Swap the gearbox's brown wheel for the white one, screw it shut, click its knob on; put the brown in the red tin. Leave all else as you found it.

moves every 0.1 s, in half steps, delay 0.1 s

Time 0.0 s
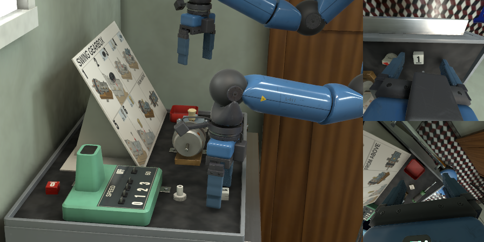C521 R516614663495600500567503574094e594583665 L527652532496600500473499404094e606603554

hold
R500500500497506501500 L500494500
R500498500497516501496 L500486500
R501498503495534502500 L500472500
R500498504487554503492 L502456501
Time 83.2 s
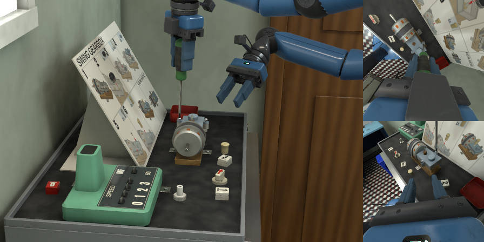C521 R537631622449555434421500561043e638604626 L507603605497600502432496574030e573551558

L501506498499418497500
L503506499499452497500
L503506499499482497500
hold
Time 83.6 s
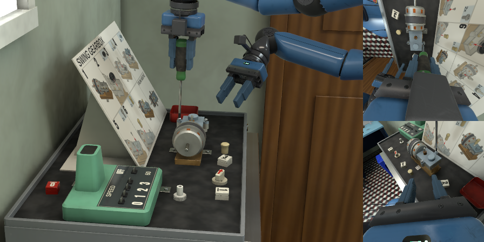C521 R536631622449555434421500561043e638604626 L507603605498600502403497523030e573550558

hold
L501496498498504499500
L500488500498510499500
L500488500498520499500
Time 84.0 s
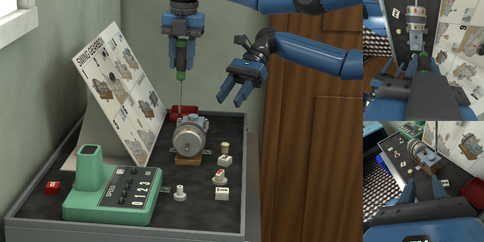C521 R536631622449555434421500561043e638604626 L507603605498600502403497522030e573549558

L500494500500536500500
L500496500500566500500
L500496500499594502500
L500498500499608502500
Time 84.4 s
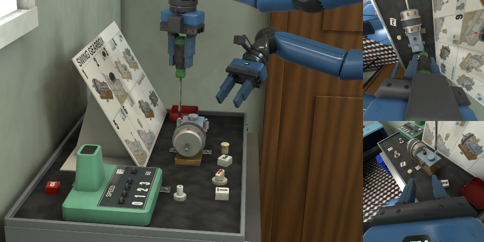C521 R536631622449555434421500561043e638604626 L506602606499600501415498552030e572548558

L500500500497614501500
L500498500497614501500
L502498501497614501500
L503500499499616502500
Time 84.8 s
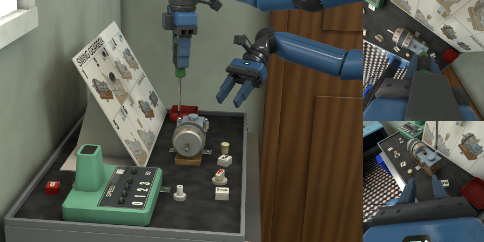C521 R536631622449555434421500561043e638604626 L506602606498600501484498599030e572548558

L501500498499616502500
L501500498497616501500
L500498500497616501500
L502498501497614501500
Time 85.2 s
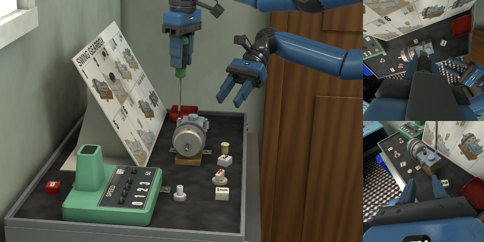C521 R536631622449555434421500561043e638604626 L506602605499600501567500574030e572548558

L502498501497614501500
L500498500499616502500
L500498500499616502500
L501500498497614501500
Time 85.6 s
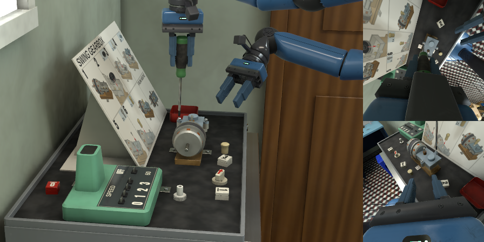C521 R536631622449555434421500561043e638604626 L506602606499600501600501495030e572547558

L500498500497614501500
L502498501499616502500
L502500501499616502500
L501500498499614502500
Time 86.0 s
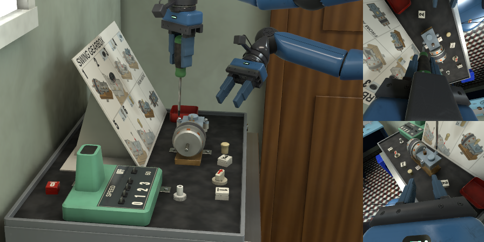C521 R536631622449555434421500561043e638604626 L506602606499600501559502419030e572547559

L501498498499612502500
L501500498497602501500
L500502500497582501500
L502506501499548502500
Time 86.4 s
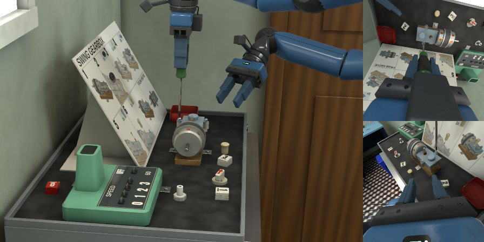C521 R536631622449555434421500561043e638604626 L506602605499600501479501402030e572548558

L503512499500512500500
L504510497500480500500
L504510497502456501500
L504510497501428498500
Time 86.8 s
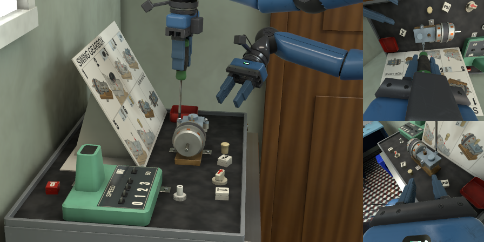C521 R537631622449555434421500561043e638604626 L507603606498600501465500406030e573549558

L501510498502404496500
L501510498502390496500
L501510498502384496500
L501510498502384496500
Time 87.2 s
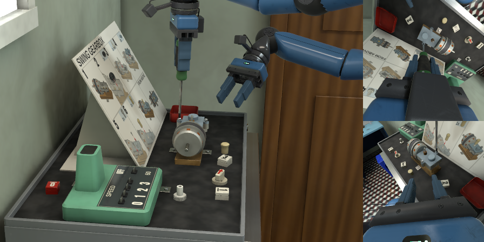C521 R537631622449555434421500561043e638604626 L507603605498600501531502405030e573549558

L501510498502384496500
L503510499501382498500
L502510496501382498500
L502510496502382496500
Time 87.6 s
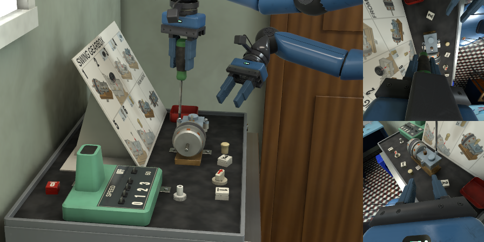C521 R537631622449555434421500561043e638604626 L507603606498600502593503464030e573550558

L501510498502382496500
L501510498502384496500
L502510496502384496500
L502510496502382496500
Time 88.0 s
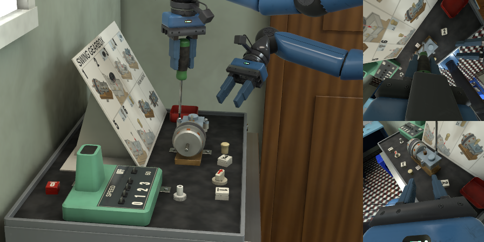C521 R537631622449555434421500561043e638604626 L507603605498600502587501550030e573550558

L501510498500382496500
L501510498500382496500
L502510496502382496500
L502510496502384496500
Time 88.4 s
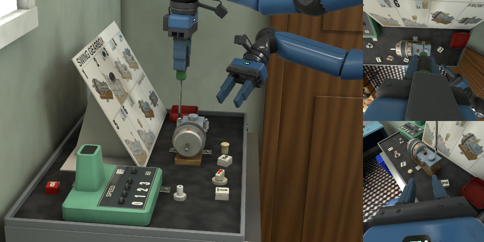C521 R537631622449555434421500561043e638604626 L507603606498600502515498599030e573550558

L504510497502384496500
L504510497500382496500
L503510499500384496500
L501508498500398496500
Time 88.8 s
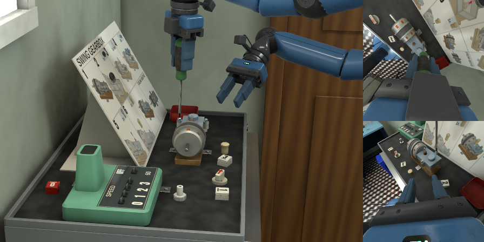C521 R537631622449555434421500561043e638604626 L507603605497600502433496574030e573551558

L501506498501416498500
L501506498501450498500
hold
hold
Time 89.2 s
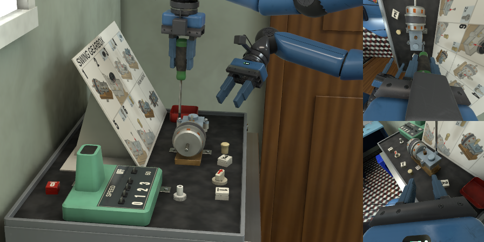C521 R537631622449555434421500561043e638604626 L507603605497600502403497523030e573550558

hold
L500496500498502499500
L499488502498508499500
L500488500498522499500
